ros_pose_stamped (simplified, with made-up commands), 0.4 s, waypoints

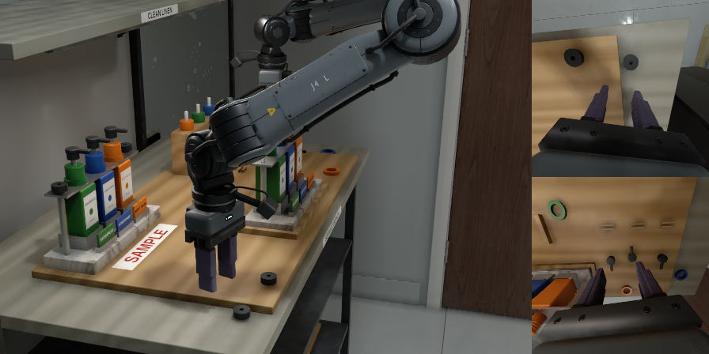R 372 -252 146, 0 0 -100, 16 -99 0, 54. L 274 373 55, 0 0 -100, 25 97 0, 42. Base. Camera -94 1292 580, 28 -90 -34, -95 -30 0
right_pose: {position: {x: 0.3724, y: -0.2521, z: 0.1464}, orientation: {x: -0.997, y: -0.078, z: 0.001, w: 0.001}}
right_gripper: {position: 0.0537}
left_pose: {position: {x: 0.2742, y: 0.3731, z: 0.0548}, orientation: {x: -0.127, y: -0.992, z: 0.001, w: 0.001}}
left_gripper: {position: 0.0424}
base: {forward: 0.0000, left: 0.0000, turn_left: 0.000}

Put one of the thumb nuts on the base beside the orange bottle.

right_pose: {position: {x: 0.3717, y: -0.2523, z: 0.1464}, orientation: {x: -0.997, y: -0.078, z: 0.001, w: 0.002}}
left_pose: {position: {x: 0.2735, y: 0.3731, z: 0.0546}, orientation: {x: -0.127, y: -0.992, z: 0.000, w: 0.001}}
base: {forward: -0.0511, left: -0.0686, turn_left: -0.002}
